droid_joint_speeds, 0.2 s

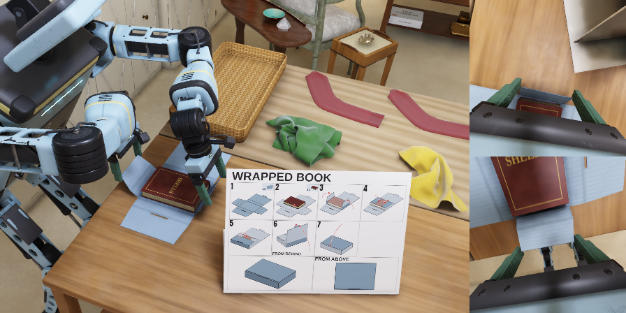R joints 133 2 -104 120 91 -74 117, 311 43 54, 6 0 -100, 0 -100 0, 101. L joints 124 18 -98 93 72 -78 78, 582 39 75, 36 0 -93, 0 -100 0, 101. Torso joints 359. Base. Camera 905 -794 991, -23 71 -67, 94 35 4

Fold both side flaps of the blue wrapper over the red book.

[0.18, -0.06, -0.04, 0.02, -0.04, -0.01, 0.10, 0.10, 0.10, 0.06, -0.03, 0.27, 0.08, -0.05, 0.20, 0.10, 0.003, 0.000, 0.000, 0.00]
